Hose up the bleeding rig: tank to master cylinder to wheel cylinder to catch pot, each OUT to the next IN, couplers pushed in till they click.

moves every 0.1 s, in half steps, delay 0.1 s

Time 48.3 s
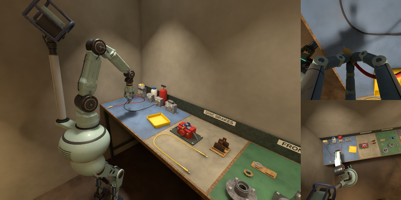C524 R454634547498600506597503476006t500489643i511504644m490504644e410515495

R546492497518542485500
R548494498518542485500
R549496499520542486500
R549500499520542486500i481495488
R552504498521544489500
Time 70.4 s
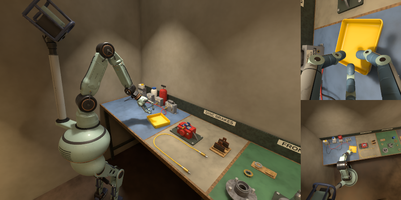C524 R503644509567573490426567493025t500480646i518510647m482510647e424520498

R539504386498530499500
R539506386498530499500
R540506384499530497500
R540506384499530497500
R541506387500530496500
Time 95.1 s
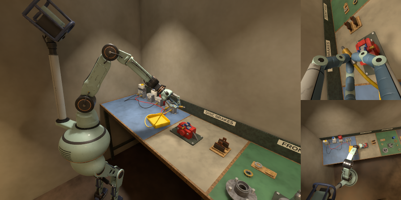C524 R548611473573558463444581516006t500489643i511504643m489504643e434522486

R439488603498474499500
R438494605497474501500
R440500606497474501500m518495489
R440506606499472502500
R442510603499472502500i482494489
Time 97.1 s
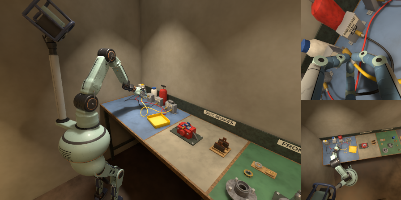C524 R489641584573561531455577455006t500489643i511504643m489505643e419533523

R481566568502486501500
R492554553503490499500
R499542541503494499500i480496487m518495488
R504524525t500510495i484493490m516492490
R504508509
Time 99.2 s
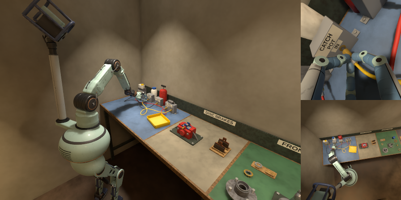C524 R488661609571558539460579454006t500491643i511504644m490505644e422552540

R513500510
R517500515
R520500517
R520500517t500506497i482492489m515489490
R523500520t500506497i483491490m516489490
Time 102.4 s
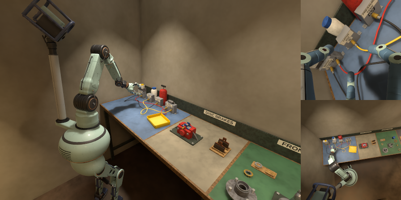C524 R469630593568558545463580452079t500453646i541524646m459524647e409524516

hold
R500500500
hold
hold
hold
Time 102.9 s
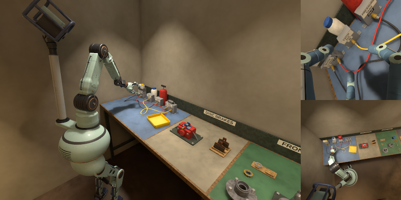C524 R467629592567558545463580452079t500452646i541524646m459524647e407522514

hold
hold
hold
hold
hold
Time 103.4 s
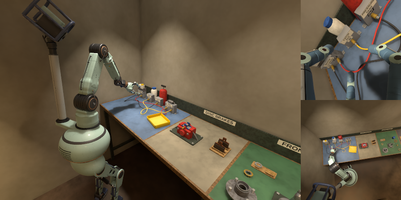C524 R467629592567558545463580452079t500452646i541524646m459524647e407522514

done
